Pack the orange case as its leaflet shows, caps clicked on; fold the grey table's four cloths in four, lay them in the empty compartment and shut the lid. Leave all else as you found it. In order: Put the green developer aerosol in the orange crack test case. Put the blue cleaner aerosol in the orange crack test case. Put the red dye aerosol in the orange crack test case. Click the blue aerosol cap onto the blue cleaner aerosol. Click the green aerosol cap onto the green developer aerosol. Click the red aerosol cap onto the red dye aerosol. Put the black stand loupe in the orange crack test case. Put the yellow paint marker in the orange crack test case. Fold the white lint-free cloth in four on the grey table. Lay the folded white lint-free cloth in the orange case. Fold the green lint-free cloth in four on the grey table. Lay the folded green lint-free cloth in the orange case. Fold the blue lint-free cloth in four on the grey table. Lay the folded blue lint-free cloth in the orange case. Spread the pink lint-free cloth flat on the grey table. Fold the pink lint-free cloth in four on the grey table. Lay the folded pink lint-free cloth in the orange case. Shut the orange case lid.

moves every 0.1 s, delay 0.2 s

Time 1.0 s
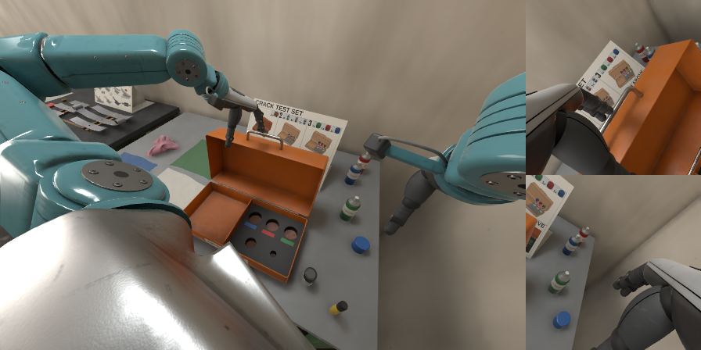C545 R561563293500600500574500567096t515488623i521606624m504606625e596511227 L486566356500600500426500433096t515512623i521394624m504394625e399518316 E548545

hold
L500495500
L500488500
L499479502
L498473505
L495475514500502500500
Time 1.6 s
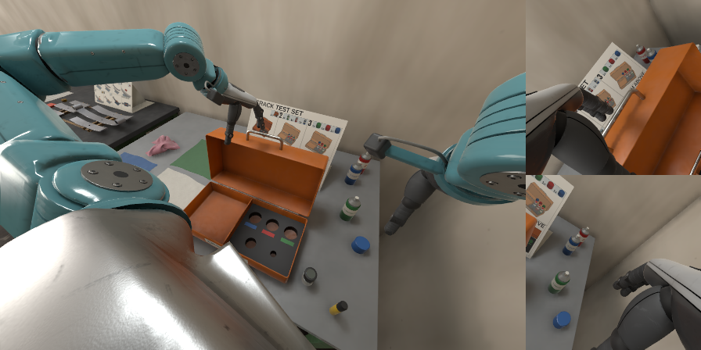C545 R561563293500600500574500567096t515488623i521606624m504606625e596511227 L486563356500600500426500433096t515512623i521394624m504394625e399518316 E548545

L491483526500505500500
L488491534500507500500
L486497538500507500500
L486499538500506500500
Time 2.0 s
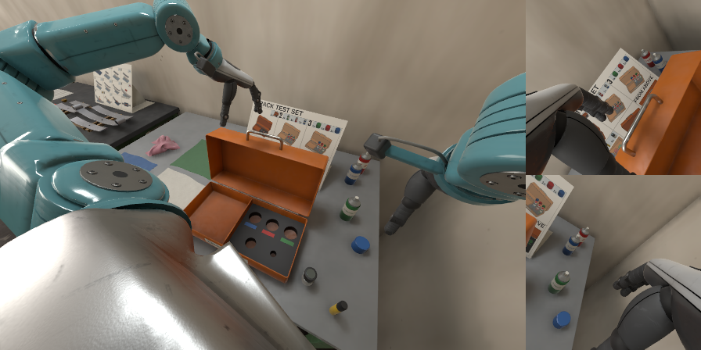C545 R561563293500600500574500567096t515488623i521606624m504606625e596511227 L483554364500600500423500436096t515512623i521394624m504394625e400519318 E548545

L486499538500506500500
L486499538501506501500
L486499539501506501500
L486499537501506500500
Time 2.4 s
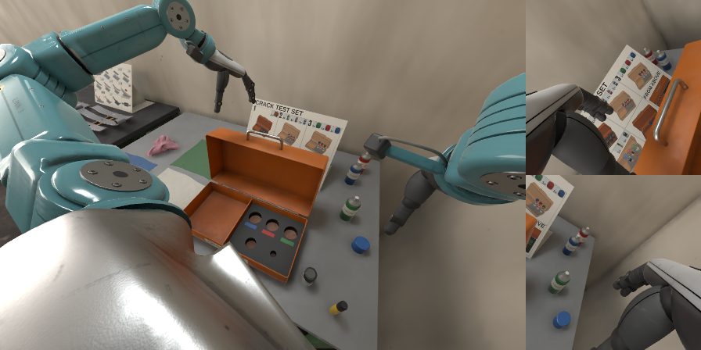C545 R561563293500600500574500567096t515488623i521606624m504606625e596511227 L477553380501600499417500444096t515512623i521394624m504394625e403524323 E548545

L487499534500506500500
L490499528500505501500
L493500522500503501500
L495500514501502501500
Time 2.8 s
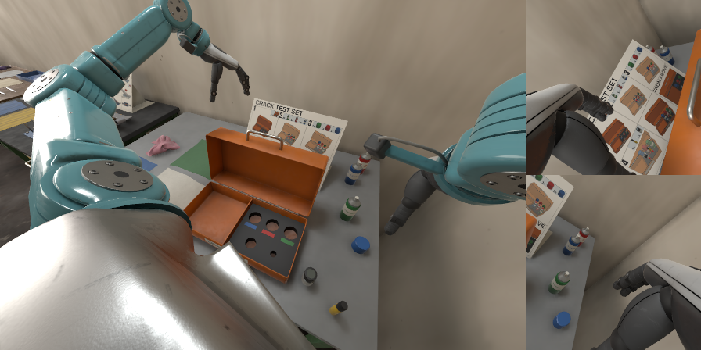C545 R561562293500600500574500567096t515488623i521606624m504606625e596511227 L472553395501600499412500452096t515512623i521394624m504394625e410532332 E548545

hold
hold
hold
hold
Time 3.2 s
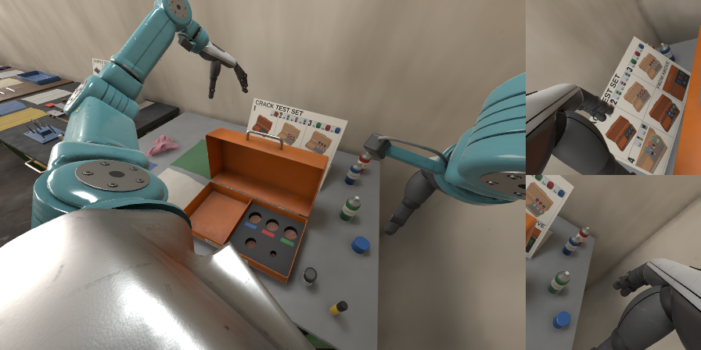C545 R561563293500600500574500567096t515488623i521606624m504606625e596511227 L470553400500600500411500455096t515512623i521394624m504394625e417538337 E548545

B500500501
B500500507
B500500517
B500500528
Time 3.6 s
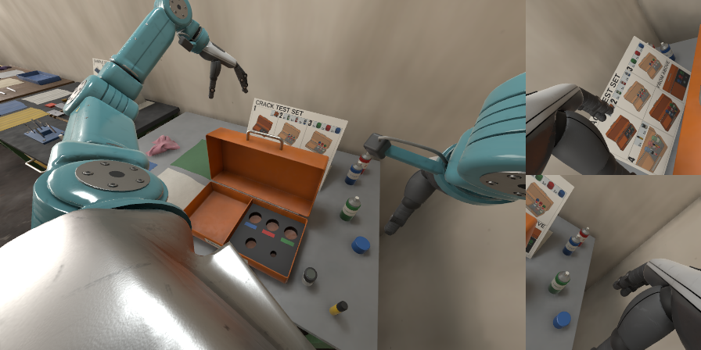C545 R561563293500600500574500567096t515488623i521606624m504606625e596511226 L470553399500600500411500454096t515512623i521394624m504394625e417538337 E548545

B500500539
B500500549
B500500557
B500500564
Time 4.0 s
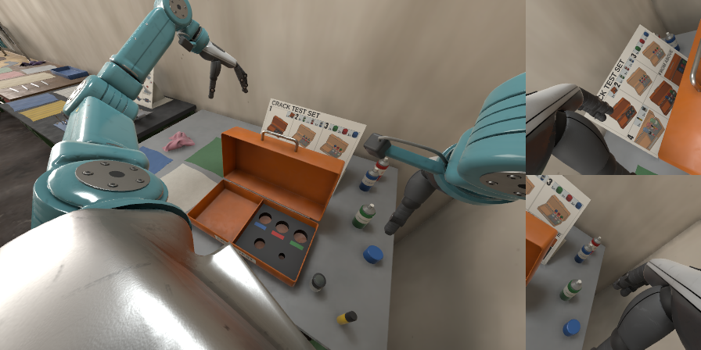C545 R561563293500600500574500567096t515488623i521606624m504606625e596511224 L470553399500600500411500454096t515512623i521394624m504394625e419538338 E548545

B500500570
B500500574
B500500576
L500500500 B500500577
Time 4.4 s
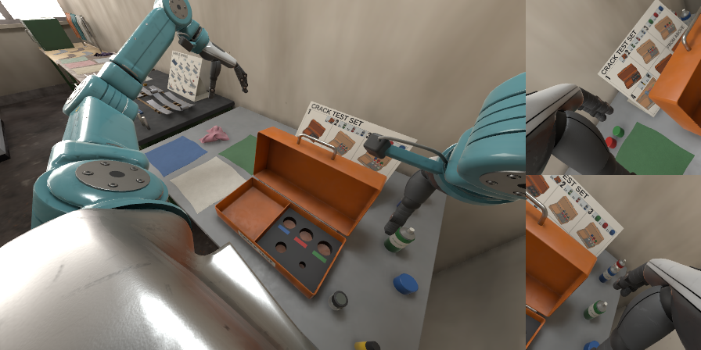C545 R561563293500600500574500567096t515488623i521606624m504606625e596511223 L470553399500600500411500454096t515512623i521394624m504394625e420538339 E548545

B500500576
B500500573
B500500568
B500500562
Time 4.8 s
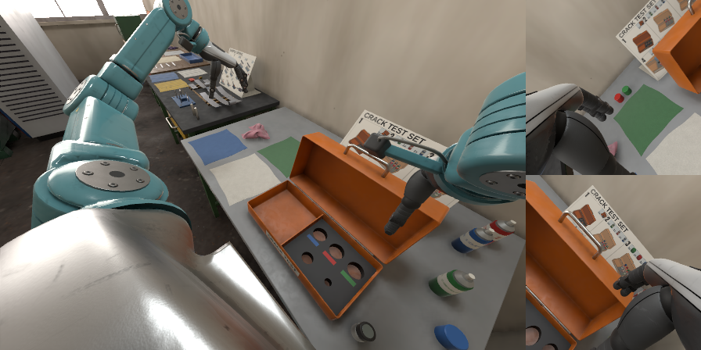C545 R561563293500600500574500567096t515488623i521606624m504606625e596511223 L470553400500600500411500454096t515512623i521394624m504394625e420538339 E548545

B500500554
B500500545
B500500535
B500500525
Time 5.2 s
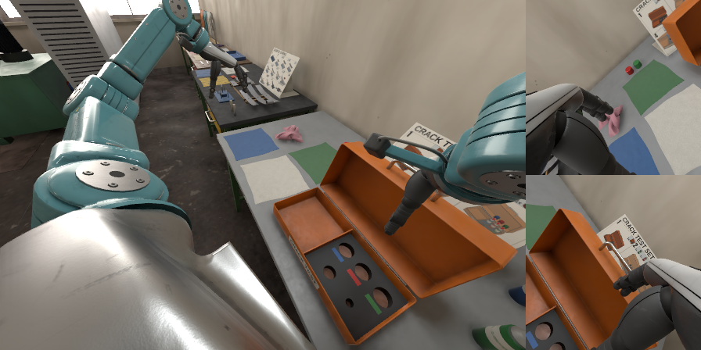C545 R561563293500600500574500567096t515488623i521606624m504606625e596511225 L470553400500600500411500454096t515512623i521394624m504394625e419538338 E548545

B500500514
hold
hold
hold
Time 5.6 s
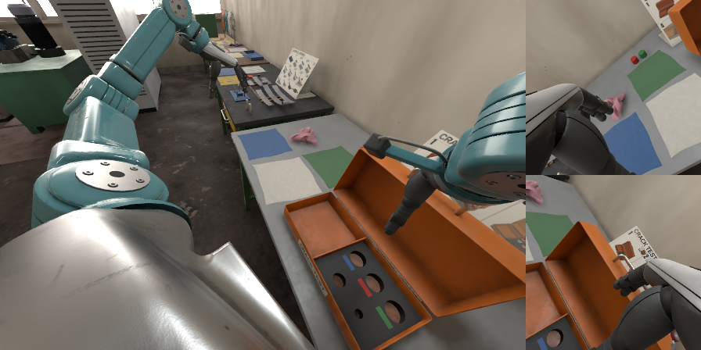C545 R561562293500600500574500567096t515488623i521606624m504606625e596511226 L470553400500600500411500454096t515512623i521394624m504394625e417538337 E548545

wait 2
E495500
E476501
E447502
E415504
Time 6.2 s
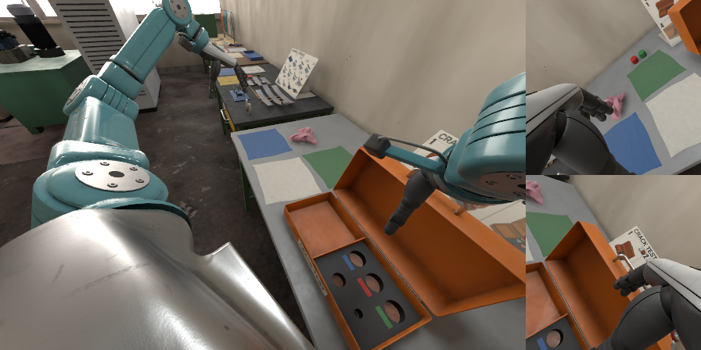C545 R560563293500600500574500568096t515488623i521606624m504606625e596511227 L469553399500600500411500454096t515512623i521394624m504394625e416538336 E548545

E386505
E364506
E352507
E351507
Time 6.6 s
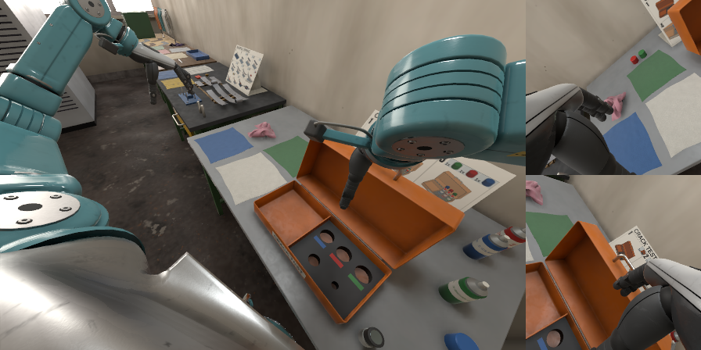C546 R538562309500600500549500587096t515488623i521606624m504606625e592511257 L418552382500600500430500429096t515512623i521394624m504394625e387538306 E530546

E361507
E381505
E409504
E444502
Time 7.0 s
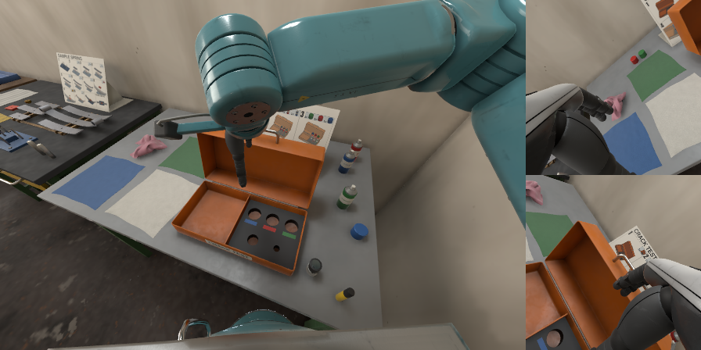C547 R482562317500600500487500599096t515488623i521606624m504606625e557510308 L343552304500600500486500401096t515512623i521394624m504394625e363537224 E493548

hold
hold
hold
hold
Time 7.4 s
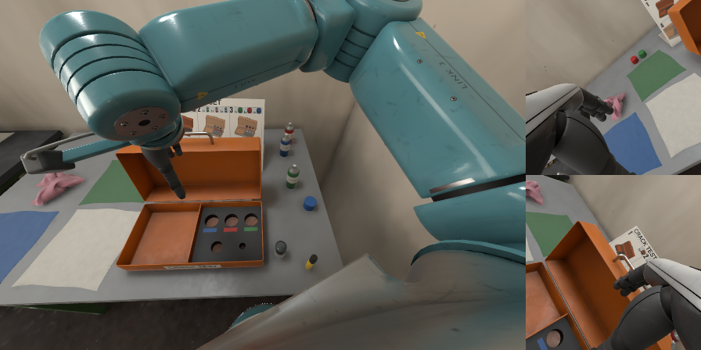C548 R455561308500600500457500590096t515488623i521606624m504606625e529510322 L327552252500600500518500402096t515512623i521394624m504394625e372537183 E475549

hold
hold
R508501503500502500500t500501501i500499501m500498500
R516502508500503500500t500507501i500493501m500493500
R526503512500505500500t500509501i500488501m500488500
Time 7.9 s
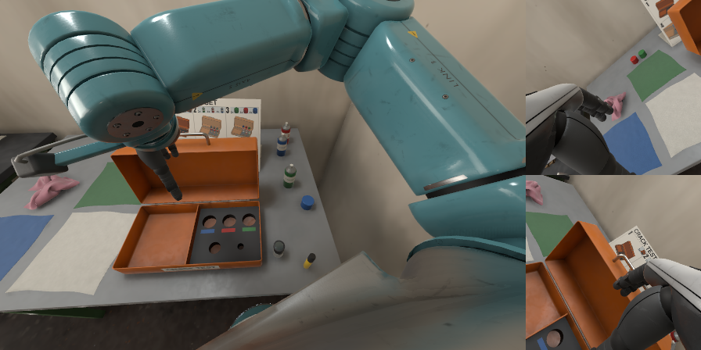C548 R455561307500600500456500590096t515488623i521606624m504606625e528510323 L327552250500600500519500402096t515512623i521394624m504394625e372537181 E474549

R533504515500506500500t500508501i500493501m500488500
R537505517500508500500t500506500i500495500m500495500
R540505519500508499500t500503500i500499500m500501500
R541505519500508499500t500510501i500494500m500498500
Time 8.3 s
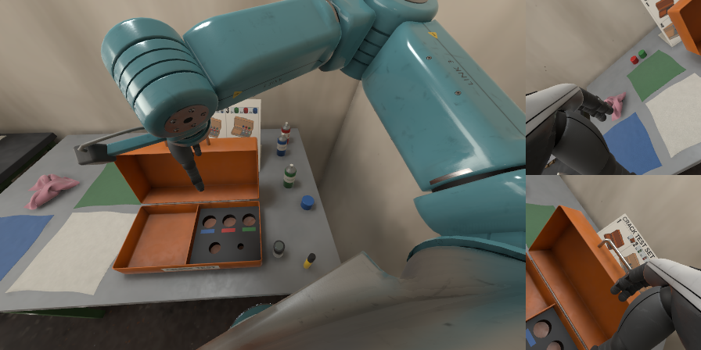C548 R466563313499600500463500593082t515497624i521595626m504594625e537511325 L327552250500600500519500402096t515512623i521394624m504394625e372537181 E474549

R541505520500508500500t500502500i500499500
R540506521500509500500t500508500i500496500
R539508522500509499500t500498500i500501500m500499500
R538511523500508499500t500497500
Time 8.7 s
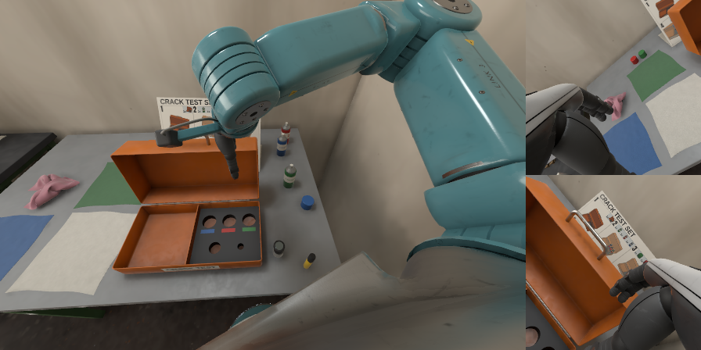C548 R483565321499600500475500597073t515504625i521591626m504592625e554513328 L327552250500600500519500402096t515512623i521394624m504394625e372537181 E474549

R536513525500506500500
R534514527500504500500
R532516528
R530518529500501499500
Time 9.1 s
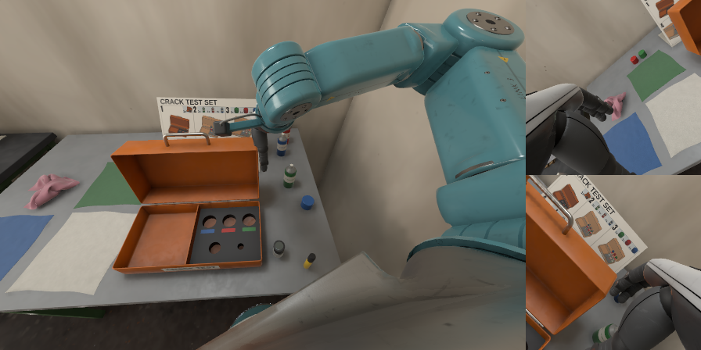C548 R499570331499600500485500599074t515502625i521592626m504592625e572519327 L327552250500600500519500402096t515512623i521394624m504394625e372537181 E474549

R528520530e532514488
R526521531500501500500e528512487
R526521530
R525523530501502500500
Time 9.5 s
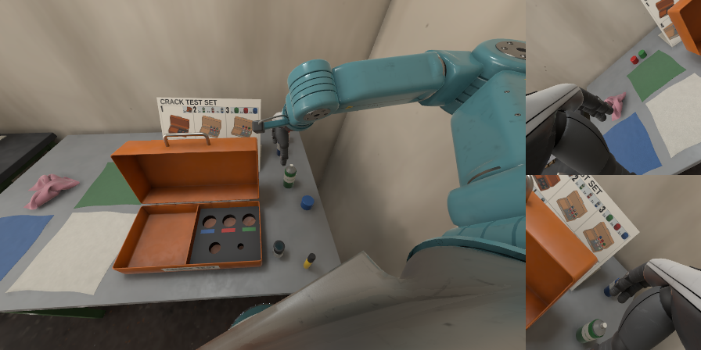C548 R512578344500600500487500599075t515502625i521592626m504592625e587526323 L327552250500600500519500402096t515512623i521394624m504394625e372537181 E474549

R523526530
R519530527500501500500
R515533524
R509536519
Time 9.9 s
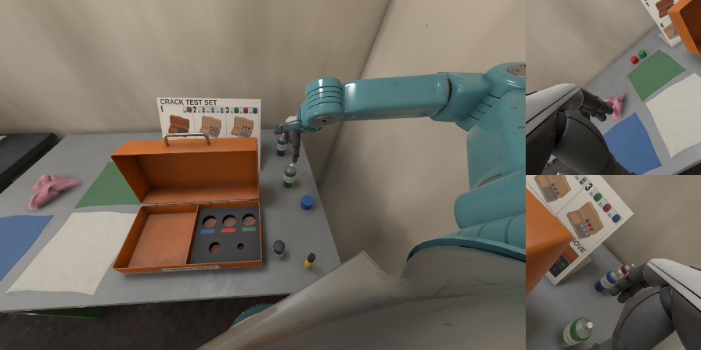C548 R522588356500600500489500599075t515502625i521592626m504592625e596531318 L327552250500600500519500402096t515512623i521394624m504394625e372537181 E474549

R504536513
R500530509
R500522506
R500512503
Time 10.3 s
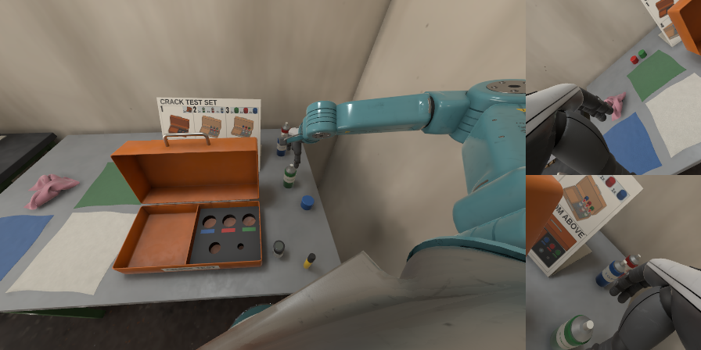C548 R525603364500600499489501599075t515502625i521592626m504592625e597537318 L327552250500600500519500402096t515512623i521394624m504394625e372537181 E474549

hold
hold
hold
R500506500
R500513500
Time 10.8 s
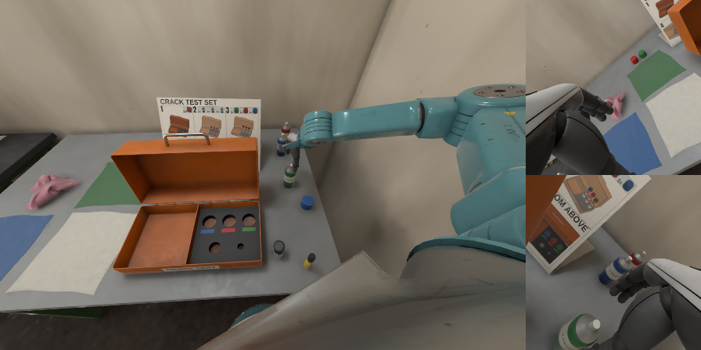C548 R525607365500600500489500599075t515502625i521592626m504592625e595539319 L327552250500600500519500402096t515512623i521394624m504394625e372537181 E474549

R500521500e495505503
R500526500e493507504
R500528500e493509504
R500528500
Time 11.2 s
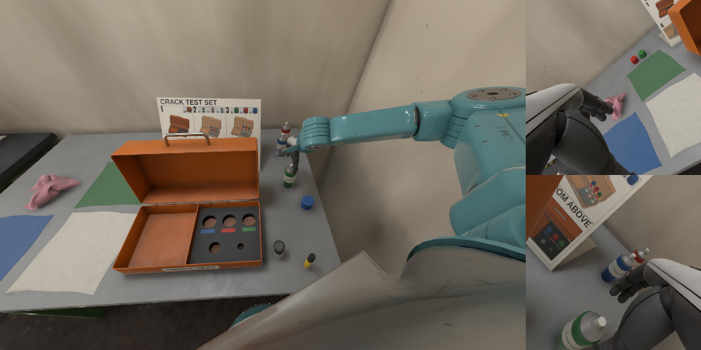C548 R525612365500600500489500599075t515502625i521592626m504592625e594540319 L327552250500600500519500402096t515512623i521394624m504394625e372537181 E474549

R500523499
R500517500
R500509500501500500500
hold
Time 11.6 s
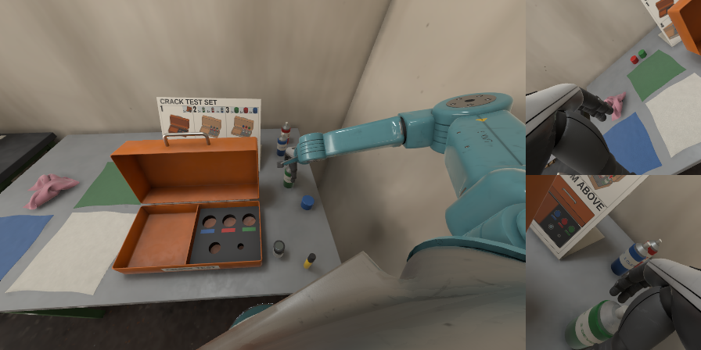C548 R525623365500600500489500599075t515502625i521592626m504592625e592544321 L327551250500600500519500402096t515512623i521394624m504394625e372537181 E474549

hold
hold
Rt500503500i500496500m500495500
hold
Rt500503500m500495500
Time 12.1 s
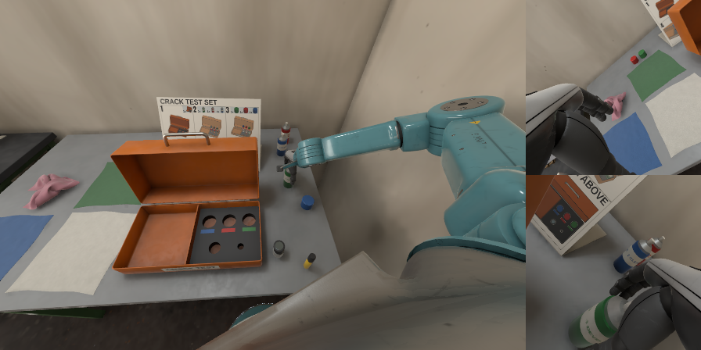C548 R525626365500600500489500599075t515502625i521592626m504592625e591545321 L327551250500600500519500402096t515512623i521394624m504394625e372537181 E474549

Rt500503500i500497500m500495500
Rt500503500i500496500m500495500
Rt500503500m500495500
Rt500503500i500496500m500495500
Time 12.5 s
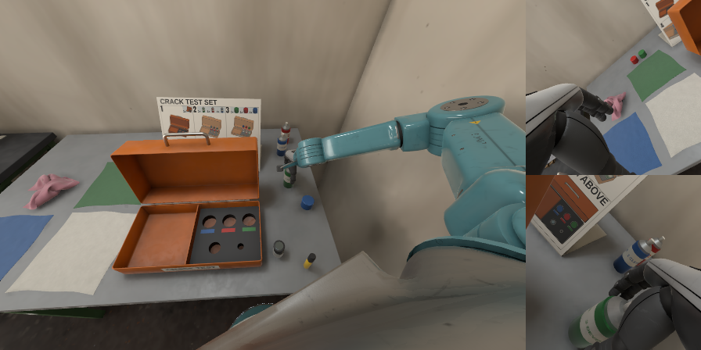C548 R525626365500600500489500599067t515505625i521588626m504586625e591545321 L327551250500600500519500402096t515512623i521394624m504394625e372537181 E474549

Rt500503500i500496500m500495500
Rt500504500i500496500m500495500
Ri500496500m500495500
Rt500504500i500495500m500495500
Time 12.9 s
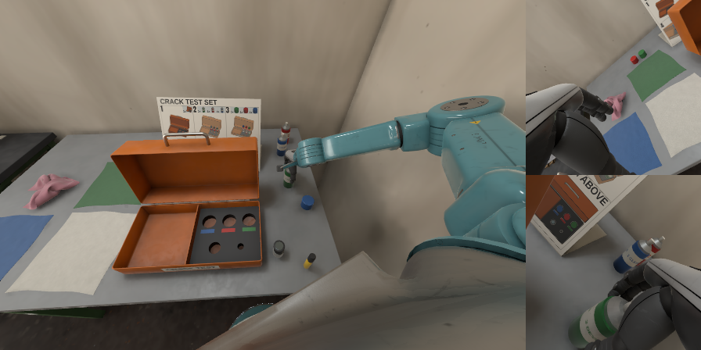C548 R525626365500600500489500599057t515508625i521583626m504579625e591545321 L327551250500600500519500402096t515512623i521394624m504394625e372537181 E474549

Rt500504500i500495500m500495500
Rt500504500i500494500m500495500
Rt500505500i500494500m500501500
Rt500505500i500494500m500502500
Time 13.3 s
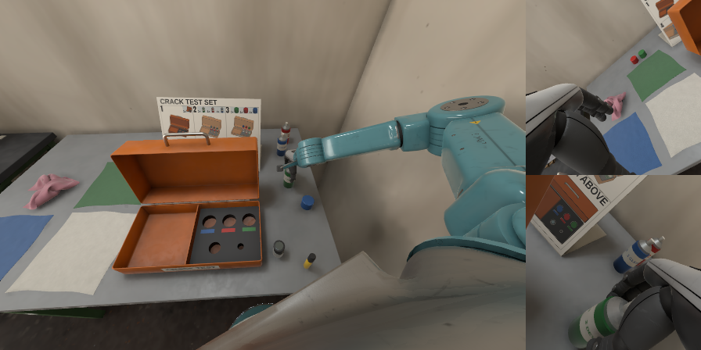C548 R525626365500600500489500599047t515513625i521577626m504574625e591545321 L327551250500600500519500402096t515512623i521394624m504394625e372537181 E474549

Rt500505500i500494500
Rt500505499i500496499m500497499
Rt501514497i500491497m500493498
Rt502522495i500485496m500491498
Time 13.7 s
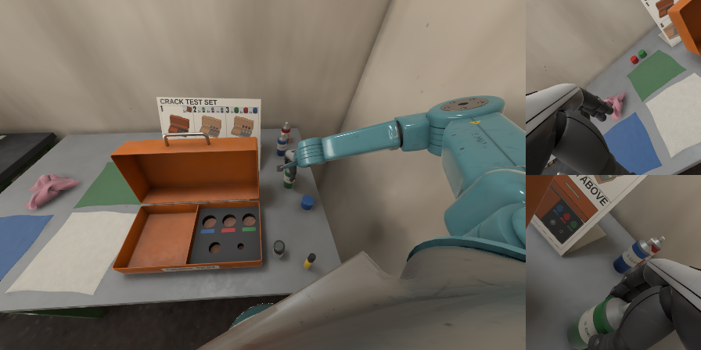C548 R525626365500600500489500599041t515516625i521572626m504574626e591545321 L327551250500600500519500402096t515512623i521394624m504394625e372537181 E474549

Rt502524495i499484496
Rt502524495i499483496m500492498
hold
hold
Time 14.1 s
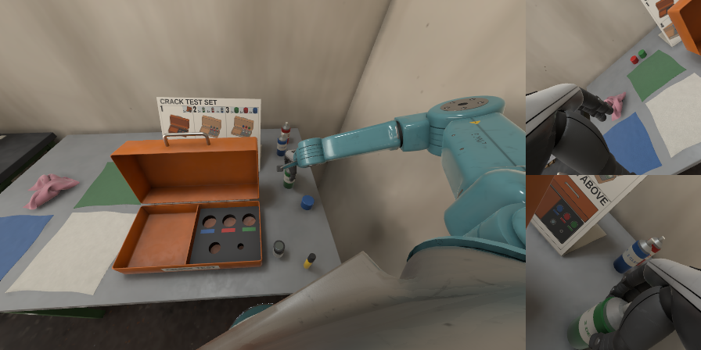C548 R525626365500600500489500599038t515518624i521571625m504570625e591545321 L327551250500600500519500402096t515512623i521394624m504394625e372537181 E474549

Rt502524494
hold
R500499500
R500493500
R500486500
R500478500
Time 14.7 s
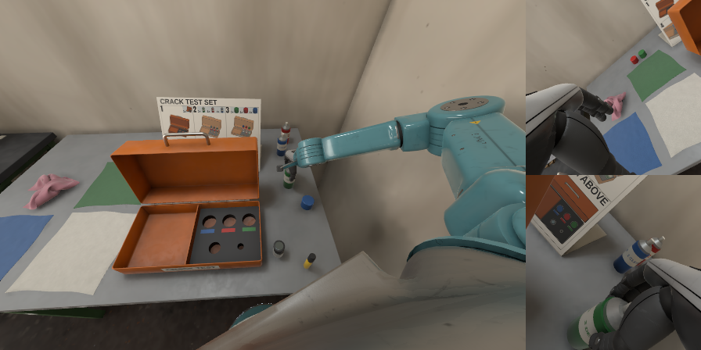C548 R525625365500600500489500599037t516518624i521571626m504570625e591545321 L327551250500600500519500402096t515512623i521394624m504394625e372537181 E474549

R500473499499501500500
R499469497
R497469492500501500500
R493476481500505500500
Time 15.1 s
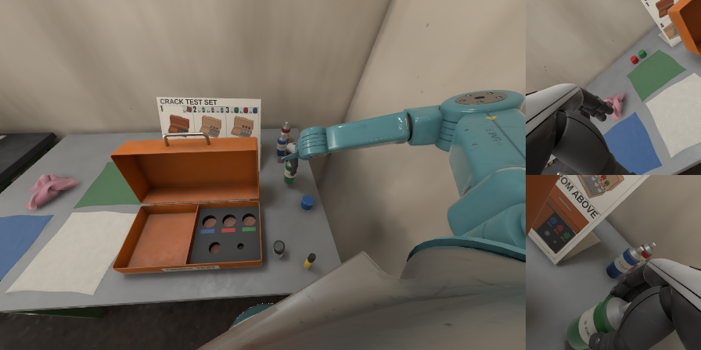C548 R525616364500600500490500599037t516518624i521571626m504570625e593542320 L327551250500600500519500402096t515512623i521394624m504394625e372537181 E474549

R489484470500509500500
R486490464500510500500e485496509
R485494463500511500500
R483496463499512499500
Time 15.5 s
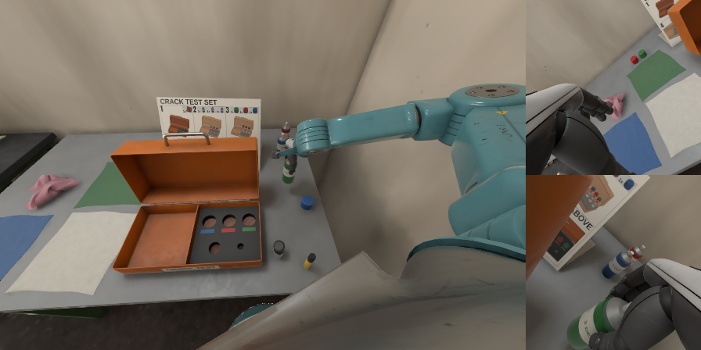C548 R521607355499600500498500600037t516518624i521571626m504570625e593539320 L327551250500600500519500402096t515512623i521394624m504394625e372537181 E474549

R481498464499512499500
R479499465500513500500
R477499466500514500500
R476500467499515500500e446501513
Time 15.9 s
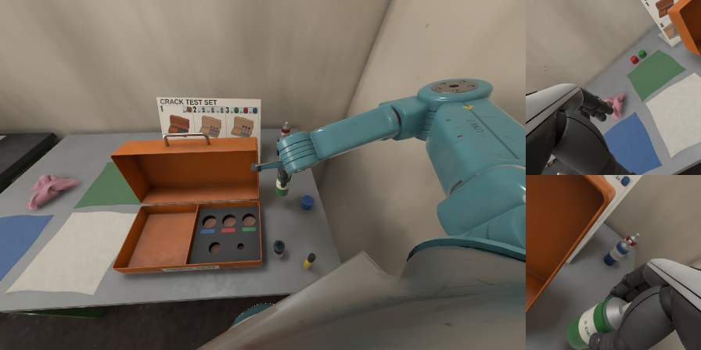C548 R514605340500600500515500599037t516518624i521571626m504570625e583540326 L327552250500600500519500402096t515512623i521394624m504394625e372537181 E474549

R474500469499514500500e444492511
R472500475500509499500e445486507
R469500483500503499500e449482502
R467500490500497500500e458478499
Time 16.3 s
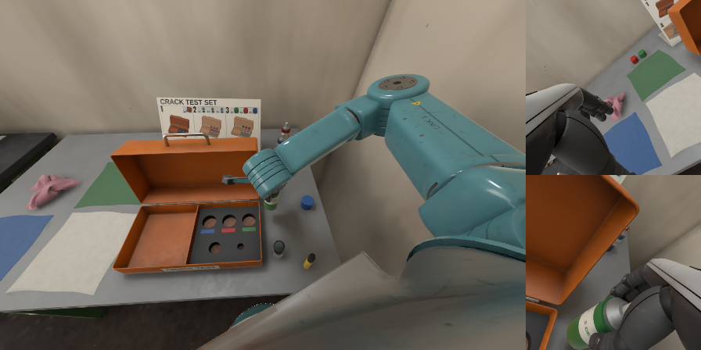C548 R504605326500600500535500594037t516518624i521571626m504570625e562540331 L327552250500600500519500402096t515512623i521394624m504394625e372537181 E474549

R467501494499495500500e462477496
R473507496499495500500e469486495
R480514498500496501500e478499496
R489518499500498501500
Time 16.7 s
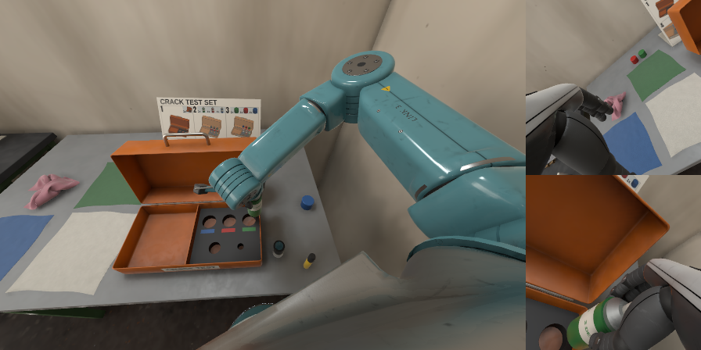C548 R490606322500600500532500595037t516518624i521571626m504570625e542532331 L327551250500600500519500402096t515512623i521394624m504394625e372537181 E474549

R497518500
R499515500
R500511500
R500506500t500524494i499483495
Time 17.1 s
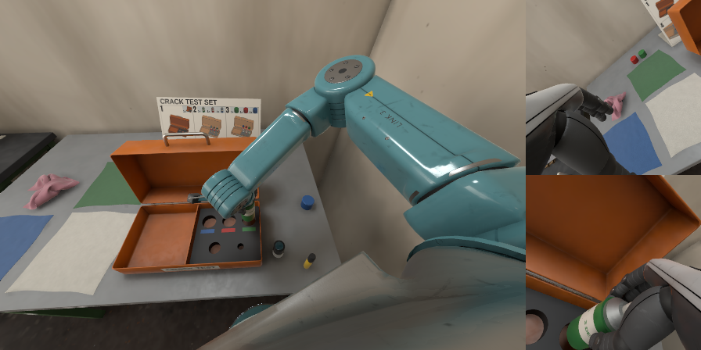C548 R486613321500600500529500596037t516518624i521571626m504570625e535533330 L327551250500600500519500402096t515512623i521394624m504394625e372537181 E474549

hold
hold
hold
R500501500
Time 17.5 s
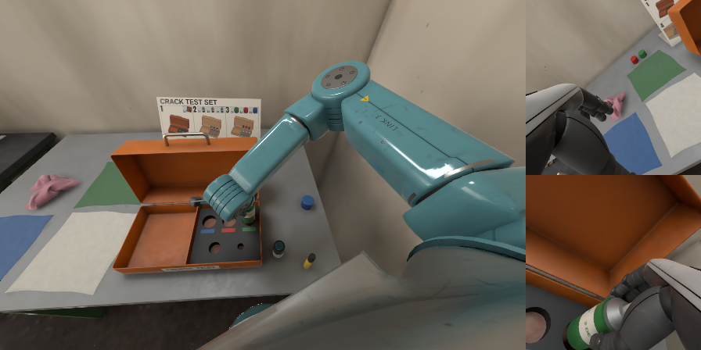C548 R486616322500600500529500596037t515518624i521571625m504570625e535536330 L327551250500600500519500402096t515512623i521394624m504394625e372537181 E474549

R501502500
R501503499
R501504499500499500500
R500504499t503524495m501492498
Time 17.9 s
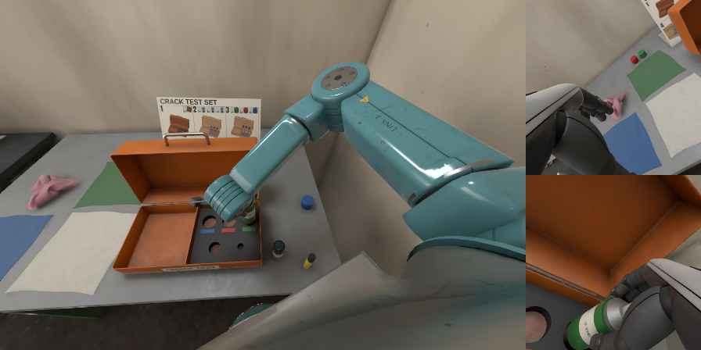C548 R487616321500600500529500596037t514518624i521571625m504570625e535536330 L327551250500600500519500402096t515512623i521394624m504394625e372537181 E474549

R500503500
hold
hold
R500500500
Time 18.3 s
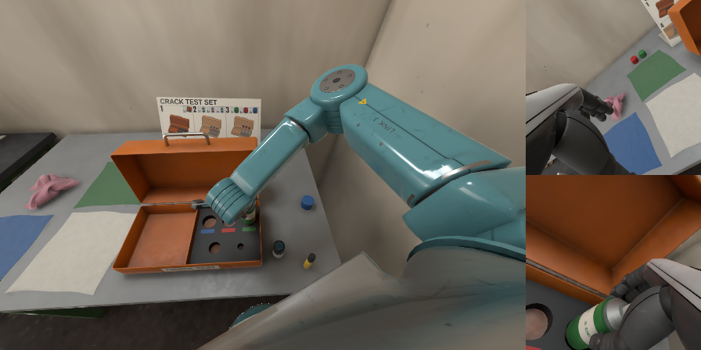C548 R487618321500600500528500596037t515518624i521571625m504570625e535537330 L327551250500600500519500402096t515512623i521394624m504394625e372537181 E474549

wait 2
R500500500500500499500
hold
R500501500500500499500
R500502499
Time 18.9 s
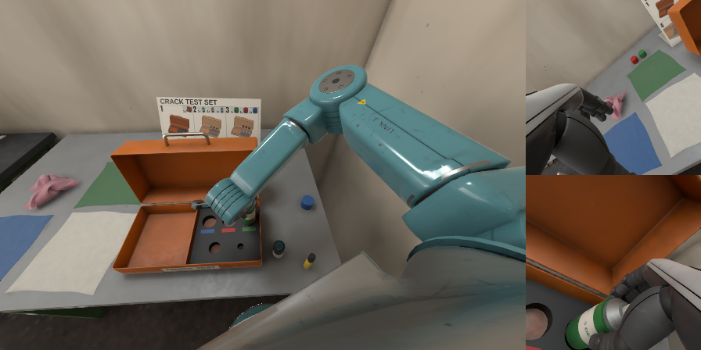C548 R487618321501600500528500596037t515518624i521570625m504570625e534537330 L327551250500600500519500402096t515512623i521394624m504394625e372537181 E474549

R500505499500500499500
R500507500
R500508500
R500508500
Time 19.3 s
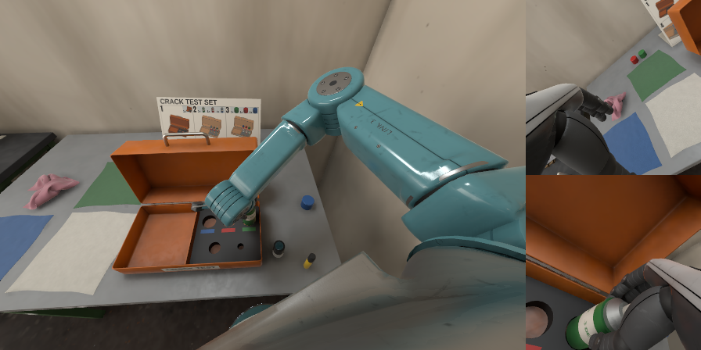C548 R487620321502600500529500596037t515518624i521570625m504570625e534538329 L327551250500600500519500402096t515512623i521394624m504394625e372537181 E474549

R500507500
R500506500
R500505500
R500504500
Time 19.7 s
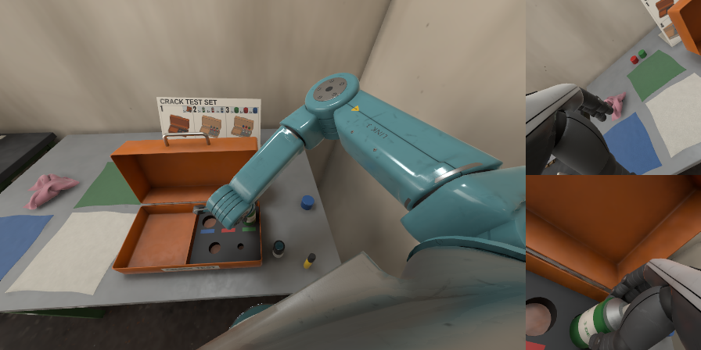C548 R487623321502600500528500596037t515518624i521570625m504570625e533540329 L327551250500600500519500402096t515512623i521394624m504394625e372537181 E474549

R500502500
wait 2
Rt501513498i499492498m500496499
Rt500501500i500499500m500499500
Rt500499500i500501500m500501500
Rt500499500i500502500m500502500
Rt500499500i500502500m500503500
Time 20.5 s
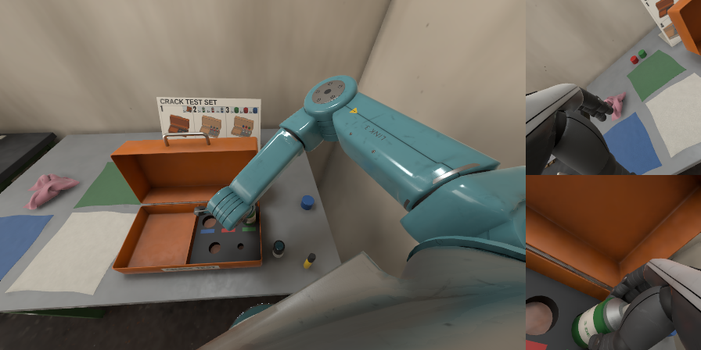C548 R487624321502600500528500596040t515516625i521572626m504571625e533541329 L327551250500600500519500402096t515512623i521394624m504394625e372537181 E474549

R500501500t500498500i500502500m500503500
Rt500492500i500509500m500510500
Rt500489500i500514500m500514500
Rt500493500
hold
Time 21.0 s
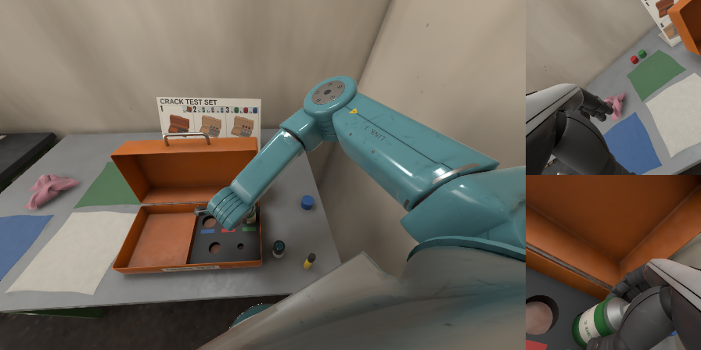C548 R487625321502600500528500596052t515511625i521578626m504578625e533541329 L327551250500600500519500402096t515512623i521394624m504394625e372537181 E474549

hold
hold
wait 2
R500491500
R500481500500500501500
